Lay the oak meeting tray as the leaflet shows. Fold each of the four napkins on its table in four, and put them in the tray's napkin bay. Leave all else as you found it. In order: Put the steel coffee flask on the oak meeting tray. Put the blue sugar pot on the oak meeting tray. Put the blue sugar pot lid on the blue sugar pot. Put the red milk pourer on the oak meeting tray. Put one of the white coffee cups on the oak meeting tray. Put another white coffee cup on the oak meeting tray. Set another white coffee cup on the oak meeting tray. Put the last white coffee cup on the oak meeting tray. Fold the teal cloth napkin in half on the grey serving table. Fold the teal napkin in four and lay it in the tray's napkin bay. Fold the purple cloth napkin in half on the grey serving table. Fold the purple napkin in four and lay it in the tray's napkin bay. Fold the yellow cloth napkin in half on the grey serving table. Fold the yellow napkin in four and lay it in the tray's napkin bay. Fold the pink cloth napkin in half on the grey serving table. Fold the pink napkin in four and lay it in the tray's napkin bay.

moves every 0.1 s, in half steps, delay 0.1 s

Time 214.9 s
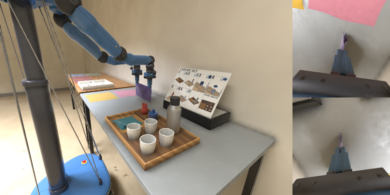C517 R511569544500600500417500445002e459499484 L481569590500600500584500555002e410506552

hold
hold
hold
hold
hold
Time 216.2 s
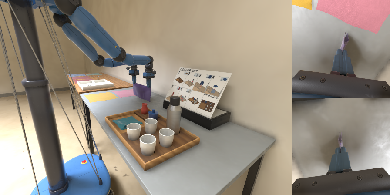C517 R508569547502600502426503432002e456500485 L471569588503600501574497567002e400516548

R475500526503468495500 L433500482503468497500
R475500528503468497500 L435500481503468497500
R473500528503470497500 L437502481503468497500
R472500531505470497500 L439502480504470499500
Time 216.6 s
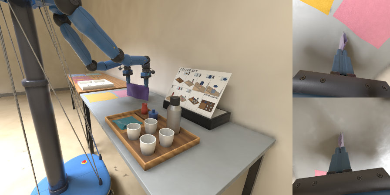C517 R503569553504600505445506417002e453501487 L457569584505600505555493583002e386525541

R470500531506468499500 L440502478504470499500
R468500531504468499500 L442500478504468499500
R466500532504468499500 L442500478504468499500
R464500532506468499500 L444502475504468499500
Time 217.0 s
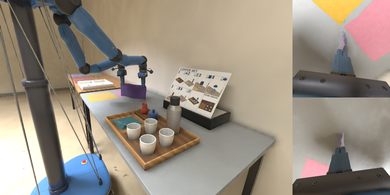C517 R496569560503600509467510406002e450501489 L443569579504599510534490593002e374530534

R462500533506468499500 L447502474504468499500
R462500533506468499500 L450500476504468499500
R460500535506470499500 L452500476504470499500
R460500533504470499500 L454502475506470501500
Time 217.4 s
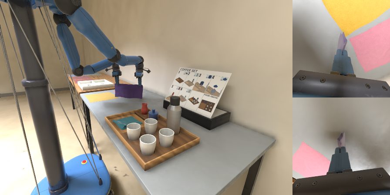C517 R488569567502599514488514402002e447501490 L433569574503599513513487598002e366532529

R463500528504474499500 L460502478504474501500
R469500525504478501500 L468500482502478500500
R475500518504482501500 L477500487502482500500
R484498512502488500500 L486500491502488502500
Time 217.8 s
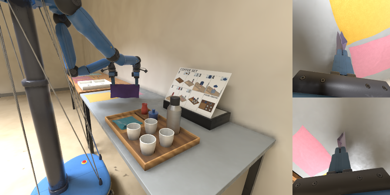C517 R481569573499599516506516402002e445500493 L425569570500599516494484598002e358533524

R491500506 L493500495
hold
hold
hold
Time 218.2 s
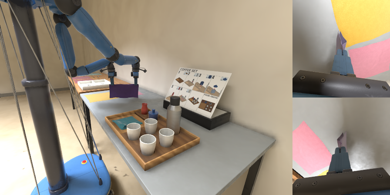C517 R479569574499599517510517402002e444499494 L424570569499599517491483598002e356533523

hold
hold
hold
hold
